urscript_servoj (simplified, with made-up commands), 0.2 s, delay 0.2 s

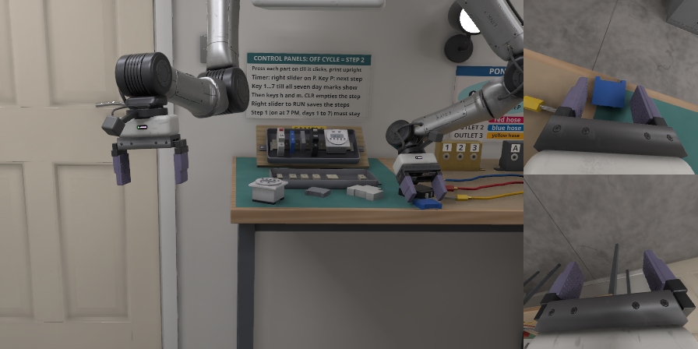R joints 18 -8 9 89 -5 -101 170, 515 -218 140, 8 9 -99, 5 -100 -9, 94. L joints 1 44 -109 104 -47 -100 -40, 52 276 24, 70 32 -64, 41 -91 0, 68. Torso joints 760. Base. Camera 1403 165 377, -95 -20 -24, -21 98 2
right: servoj([0.3065, -0.1362, 0.1571, 1.5524, -0.0791, -1.7649, 2.9650])
right: rq_move(0)
left: servoj([0.0159, 0.7728, -1.9065, 1.8216, -0.8289, -1.7537, -0.6903])
left: rq_move(71)
set_torso([0.760])
set_base([0.000, 0.000, 0.0000])

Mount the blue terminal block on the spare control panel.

left: servoj([0.0134, 0.7655, -1.9015, 1.8024, -0.8243, -1.7444, -0.6809])
left: rq_move(179)
set_base([0.000, 0.000, 0.0003])
